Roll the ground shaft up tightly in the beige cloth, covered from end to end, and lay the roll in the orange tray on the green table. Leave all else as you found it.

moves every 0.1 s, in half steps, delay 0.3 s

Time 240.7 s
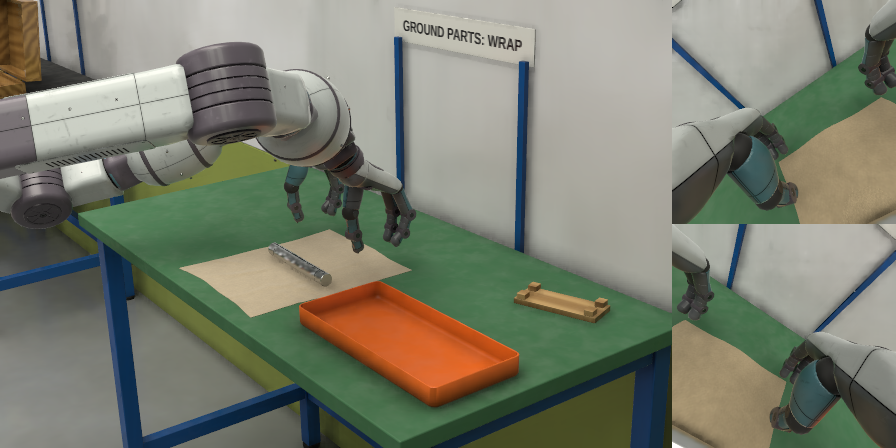C520 R513664685500600500584500554052t521521653i530594654m505594654e461570567 L483667735500600500415500447052t521478653i530406655m506406654e351647717

hold
hold
R502502501 L501502503
hold
hold
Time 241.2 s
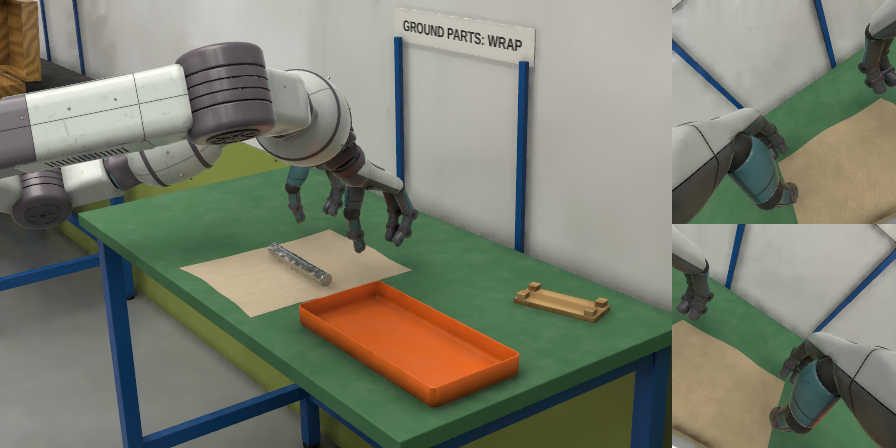C520 R513664685500600500584500554052t521521653i530594654m505594654e461570567 L483667735500600500415500447052t521478653i530406655m506406654e351647717

hold
R497516507 L505514493
R495532513 L509530489
R494544515 L509542489
R497542514 L508542490
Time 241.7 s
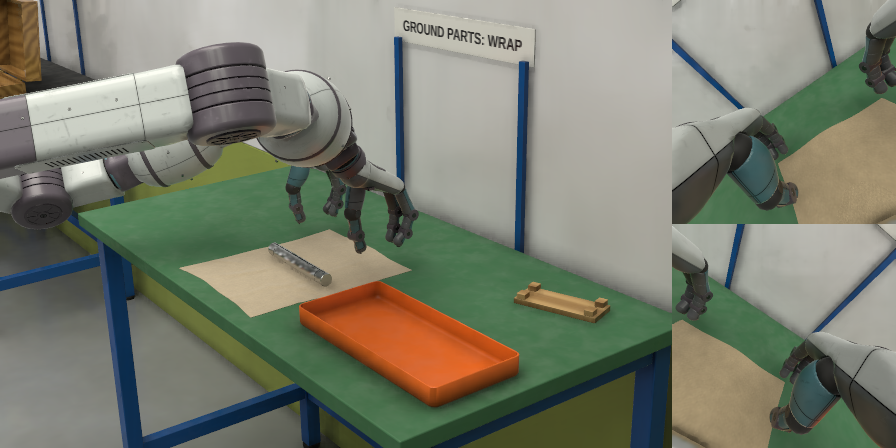C520 R513665686500600500584500553052t521521653i530594654m505594654e461570568 L483668736500600500415500447052t521478653i530406655m506406654e351647717

R499538508e502526512 L505538493e498512495
R499532502 L502530496e496508500
R499526497 L500524500
R500516500 L500516500
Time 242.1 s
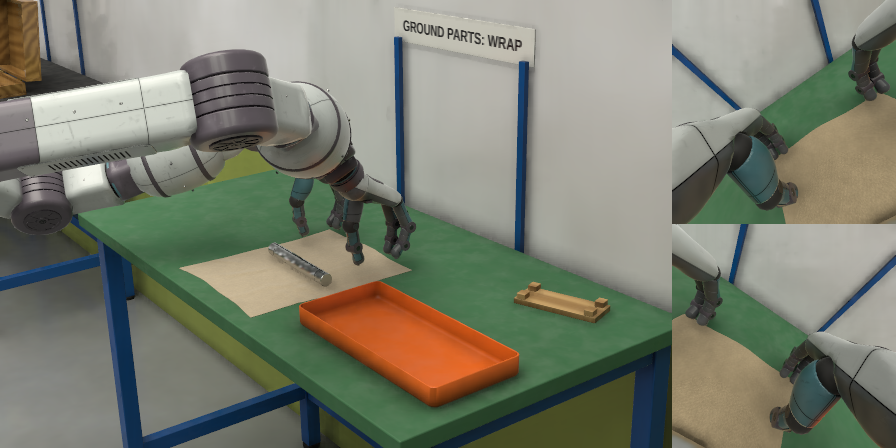C520 R512673689500600500584500554052t521521653i530594654m505594654e461575572 L485676733500600500415500447052t521478653i530406655m506406654e351650714

R500512500 L500518500
L500518500
hold
Lt501500501
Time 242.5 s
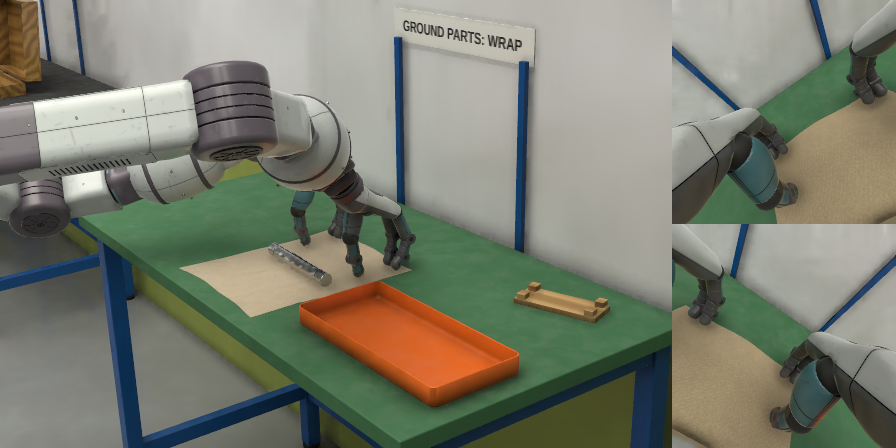C520 R512678688500600500584500554052t521521653i530594654m505594654e461577572 L485679733501600500415501447052t521478653i530406654m506406654e351650714

Rt500501500m500499500 L500516500t500498500i500501500m500501500
Rt500505500i499496500m500496500 L500510500t500495500i500505500m500505500
R502504501 L500504500
R500502500m500496500 L500502500m500505500
R498502499t500504500i500496500m500496500 L498502499t500496500i500504500m500505500
R496502498t500504500m500496500 L494502498i500504500m500505500
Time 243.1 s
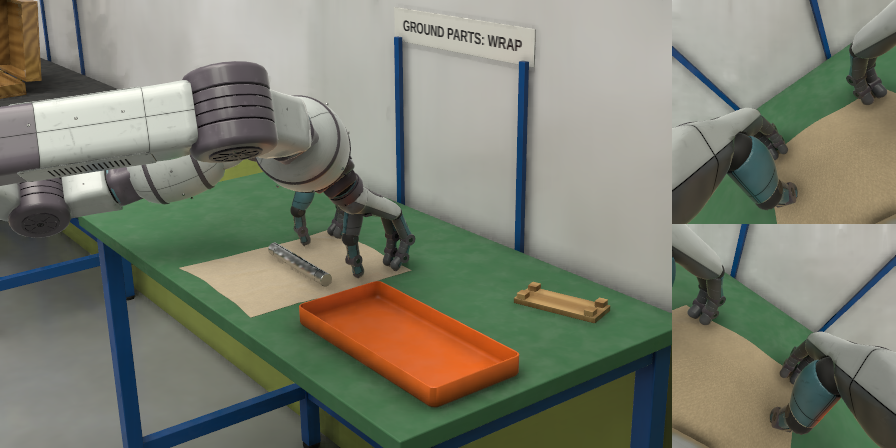C520 R512678688500600500584500554049t521523653i530592654m505592654e461577572 L485679733500600500415500447047t521476653i529408654m506408654e351650714

R495504496t500504500i500497500m500496500 L494502498t500497500i500504500m500505500
Rt500504500i500497500m500496500 L496502498t500497500i500504500m500505500
R497504497t501504500i500497500m500496500 L497502497t500497500i500504500m500505500
R497504497t500504500i500497500m500496500 L497502497t500497500i500504500m500505500
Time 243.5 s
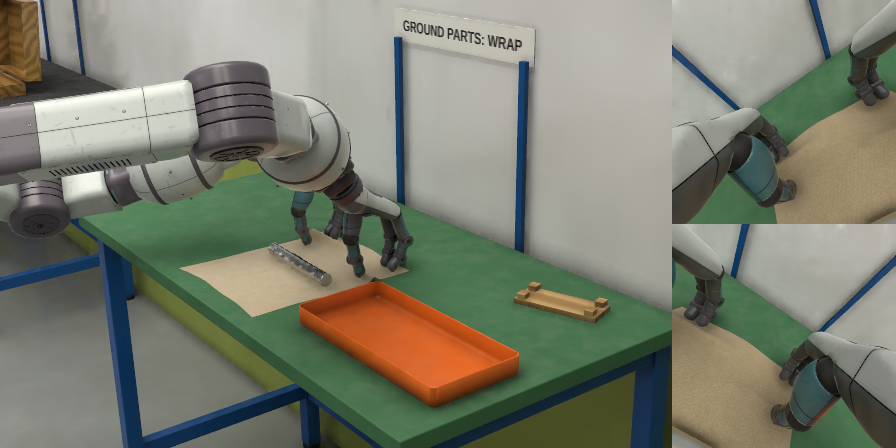C520 R511678688500600500584500554040t521527653i530588654m505587654e461577572 L485679733500600500415500447037t521472653i529413654m506415654e350651715

R497504497t501504500i500497500m500496500 L496502498t500496500i500504500m500505500
R497504497t500504500i500497500m500496500 L496502498i500504500m500505500
R497504497t500504500i500497500m500496500 L494502498t500496500i500504500m500505500
R497504497t500504500i500497500m500496500 L494502498t500496500i500504500m500505500
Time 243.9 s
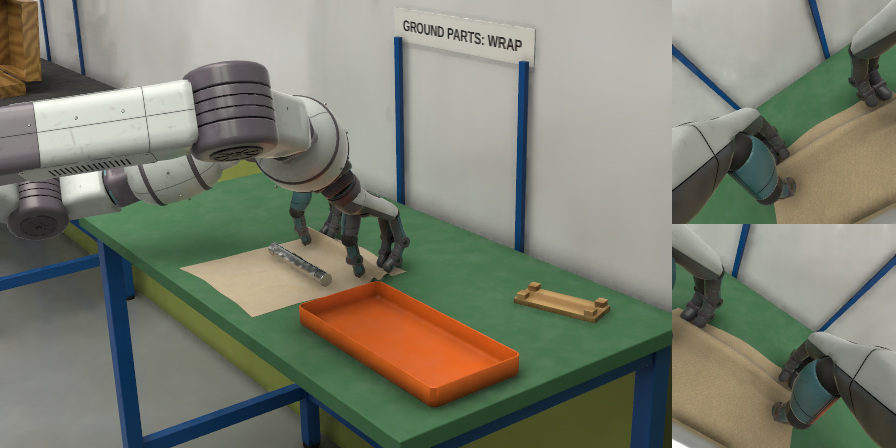C520 R510678688500600500584500554032t521531653i529584654m505582654e461577571 L484679732500600500415500447028t521468653i529418654m506421654e349652715

R495504496t500504500i500497500m500496500 L496502498t500496500i500505500m500505500
Rt500505500i500497500m500496500 L496502498t500496500i500505500m500505500
R497504497t501504500i500497500m500496500 L496502498t500496500i500505500m500505500
R497504497t501504500i500497500m500496500 L496502498t500496500i500505500m500505500
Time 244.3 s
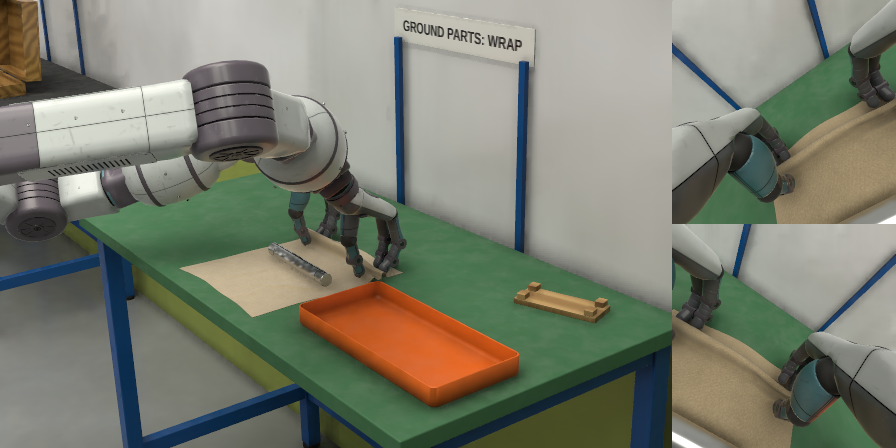C520 R510678687500600500584500554023t521535653i529581654m505577654e461576570 L483679731500600500415500447018t522463653i529423654m506427654e348653715

R497504497t501505500i500497500m500496500 L496502498t500496500i500505500m500505500
R497504497i500497500m500496500 L497502497t500496500i500505500m500505500
R497504497t500505500i500497500m500495500 L497502497t500496500i500505500m500505500
Rt500505500i500496500m500495500 Lt499496500i500505500m500504500
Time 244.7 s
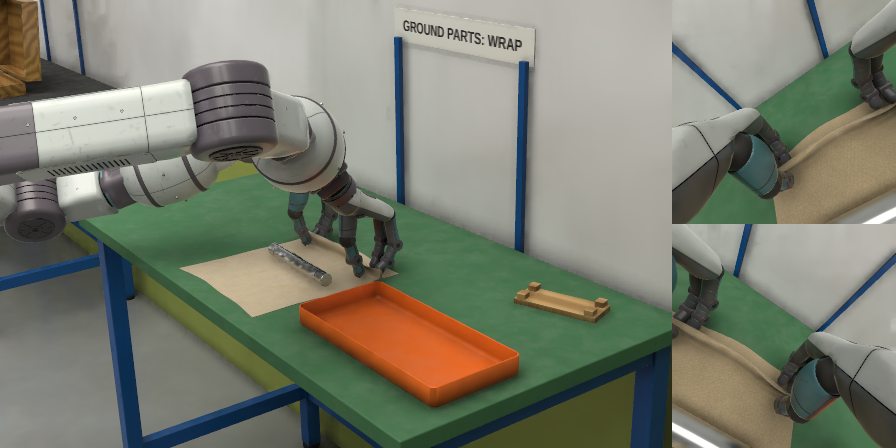C520 R509678686500600500584500554014t521540653i529577654m505572654e461576569 L482679731500600500415500447007t522459653i529429655m506433655e348653715

R500504500t500505500m500495500 Lt499496500i500505500
Rt500506500i500496500m500495500 Lt500495500i500505499
Rt500506499i500496500m500495500 Lt500494500
Rt500507499i500496500 Lt500497499m500501499
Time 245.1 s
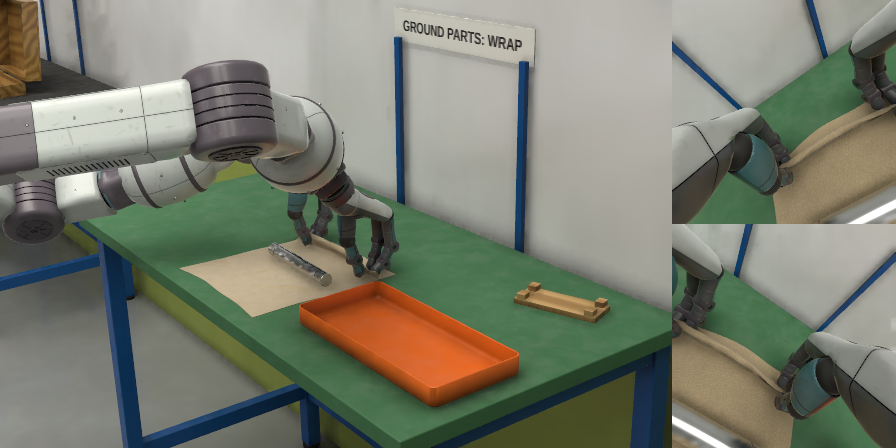C520 R508678686500600500584500554005t521544654i529573654m505566654e462576569 L481679730500600500415501447000t521455653i529435655m506439655e347654715

Rt500507499i500496500 Lt502483494i500513495m500506497
Ri500496500 Lt504469487i499523490m501510494
Rt500507500i500495500 Lt505461482i498527487m501512493
Rt500502499i500494499
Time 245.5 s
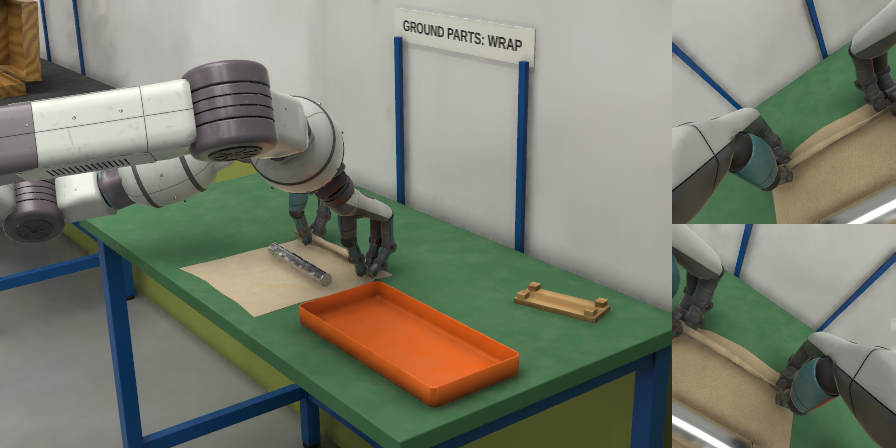C520 R508678686500600500584500554000t521548654i529569654m505561655e462576569 L481679730500600500415500447000t521454654i530436655m506439655e347654715

Ri500493499
Rt501517494i500488496m501494497
Rt503532488i499481492m501490495
Rt505543481i499474487m502487493
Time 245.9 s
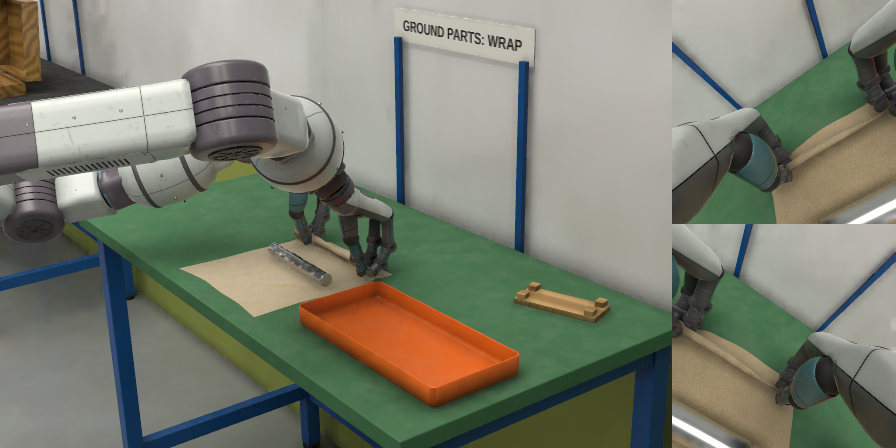C520 R508677686500600500584500554000t521549655i530567656m505562655e462576569 L481679730500600500415500447000t521453654i530438655m504443653e347654715

hold
hold
Rt505539481
hold
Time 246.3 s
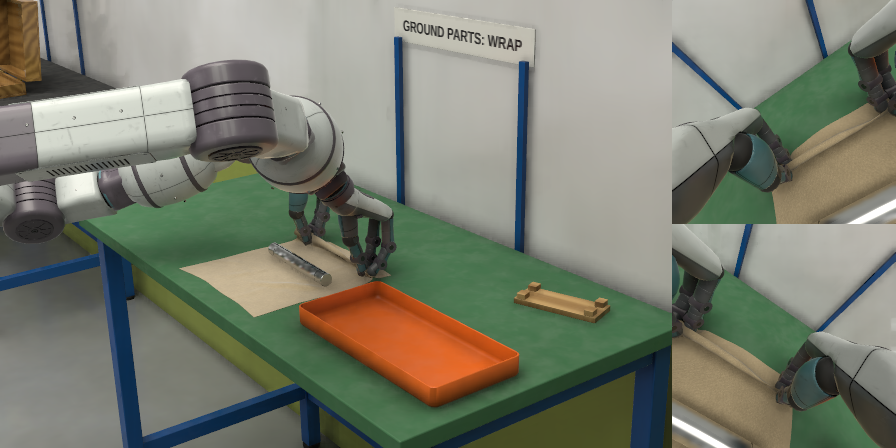C520 R508678686500600500584500554000t521551654i529567656m504560654e462576569 L481679730500600500415500447000t521453654i530438655m504443653e347654715

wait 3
R499492497 L498490499
R495480496 L494478498
R492472494 L491470496
R489472491 L488472493
R485476489 L487476490
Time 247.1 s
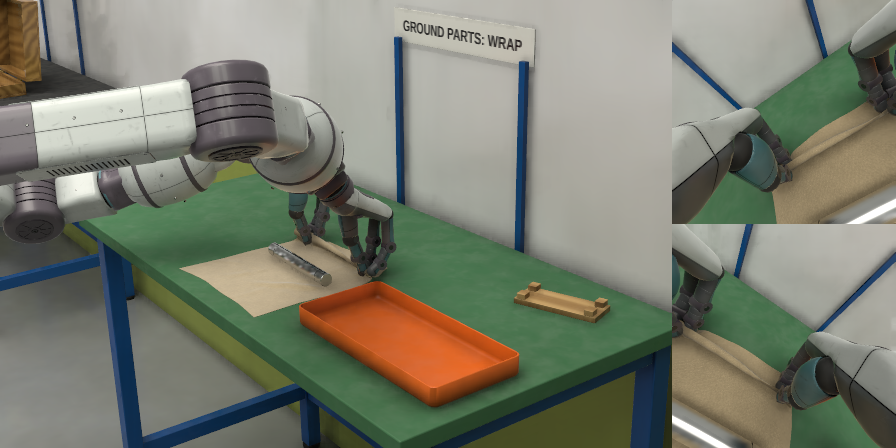C520 R508677686500600500584500554000t521552654i529567656m504559654e461575568 L481677730500600500415500447000t521453654i530438655m504443653e347653716

R487480490 L485482489
R492490494 L490490494
hold
hold
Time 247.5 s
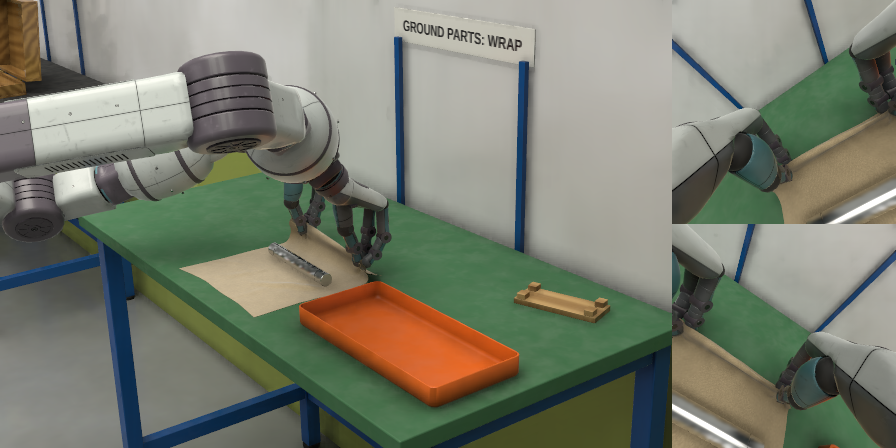C520 R505671684501600500584499554000t521552654i529567656m504559654e461572565 L478672729501600500415501447000t521453654i530438655m504443653e346653717

hold
hold
hold
R481498488501500498500 L481498488501500498500
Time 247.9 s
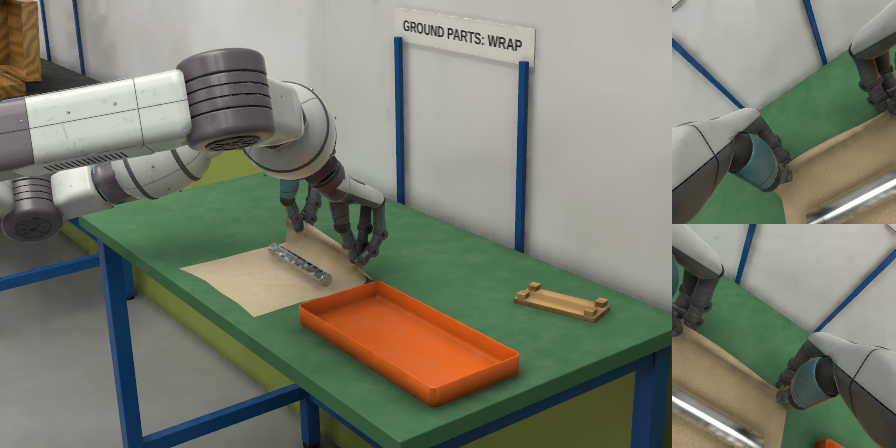C520 R504670684500600500584500554000t521552654i529567656m504559654e461571564 L477671728500600500415500447000t521453654i530438655m504443653e346653717

R462496476503500497500 L462498478503500497500
R449494466504500495500e499502450 L446498467504500495500e453532513
R444494462503500493500 L442494463502498494500
R441498460503500493500 L440498462502500494500
